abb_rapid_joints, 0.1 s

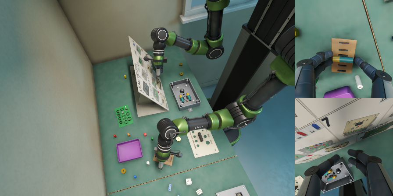R joints 17 -18 139 40 -106 120, 339 -228 122, 0 0 -100, -50 -86 0, 19, tips 0 -19 145, 12 18 147, -12 18 147. L joints -9 3 101 -34 -82 -123, 519 214 21, 0 0 -100, 64 77 0, 53, tips 0 36 145, 12 -35 147, -12 -34 146. Torso joints 608. Base. Camera 592 390 926, -12 -51 -85, -92 38 -9
T_ROB_R: MoveAbsJ [16.7,-18.0,139.0,40.2,-105.5,120.2], vmax, fine, tool0;
T_ROB_R: g_MoveTo 19.5;
T_ROB_R: Set_thumb [0.0,-18.7,145.3];
T_ROB_R: Set_index [11.5,17.7,146.7];
T_ROB_R: Set_middle [-11.5,18.0,146.8];
T_ROB_L: MoveAbsJ [-9.0,2.8,101.3,-34.0,-82.4,-122.7], vmax, fine, tool0;
T_ROB_L: g_MoveTo 53.1;
T_ROB_L: Set_thumb [0.0,35.6,145.2];
T_ROB_L: Set_index [11.5,-34.6,146.6];
T_ROB_L: Set_middle [-11.5,-34.5,146.1];
Set_torso [608.4];
Set_base [0.0,0.0,0.0];

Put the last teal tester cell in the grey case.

T_ROB_R: g_MoveTo 19.3;
T_ROB_R: Set_thumb [0.0,-18.9,145.4];
T_ROB_R: Set_index [11.5,18.0,146.8];
T_ROB_R: Set_middle [-11.5,17.6,146.9];
T_ROB_L: MoveAbsJ [-9.0,2.8,101.4,-34.0,-82.4,-122.7], vmax, fine, tool0;
T_ROB_L: g_MoveTo 43.6;
T_ROB_L: Set_thumb [0.0,31.2,145.2];
T_ROB_L: Set_index [11.5,-30.2,146.6];
T_ROB_L: Set_middle [-11.5,-30.6,146.1];
Set_base [0.1,0.1,0.0];
